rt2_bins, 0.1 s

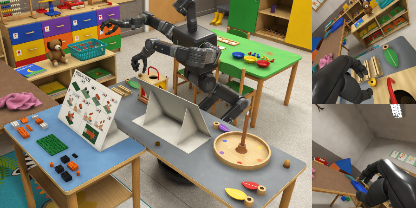R 514 -374 1070, 73 -22 -64, 61 -19 77, 26, tips 15 26 124, 24 67 126, 6 67 126, -10 41 66, -21 40 60. L 445 28 937, 0 0 -100, -46 89 0, 34, tips 15 -22 125, 24 -71 126, 6 -71 125, -10 -40 66, -21 -40 59. Base. Camera 1268 1744 1812, -41 -76 -51, -88 47 2

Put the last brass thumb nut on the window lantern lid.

0 128 128 128 128 128 128 185 128 128 128 128 128 128 128 128 128 128 128 128 128 128 128 128 128 136 128 128 128 165 128 128 128 128 128 128 128 128 128 128 128 128 128 128 128 128 128 128
